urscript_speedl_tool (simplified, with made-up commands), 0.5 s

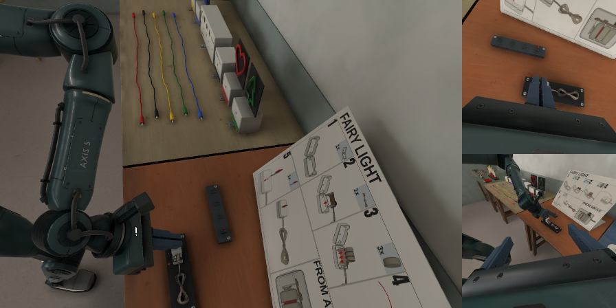R -255 320 -130, 41 35 84, 91 -21 -36, 110. L -52 526 169, 68 71 19, 26 0 -97, 3. Base. Camera 1390, 10 79 60, 99 -12 0

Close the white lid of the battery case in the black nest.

right: speedl(in_tool([0.000, 0.000, 0.000, 0.00, 0.00, 0.00]), a=5)
right: rq_move(0)
left: speedl(in_tool([-0.022, 0.046, 0.021, 0.00, 0.00, 0.00]), a=5)
left: rq_move(240)
set_base([0.000, 0.000, 0.000])
